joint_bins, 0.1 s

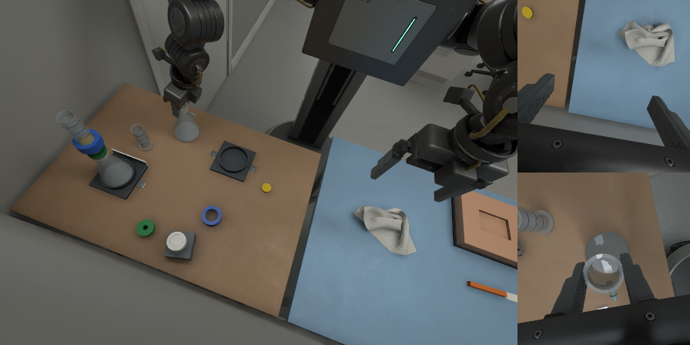R joints -51 138 32 113 -67 9 64, 464 -450 121, -2 -26 -96, -100 8 0, 39. L joints 131 -3 -132 62 -74 56 147, 603 104 327, 0 0 -100, 0 100 0, 110. Torso joints 652. Camera 873 -138 685, -46 -5 -89, -32 94 12

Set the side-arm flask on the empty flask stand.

134 129 128 130 127 130 122 68 128 128 128 128 128 128 128 255 128
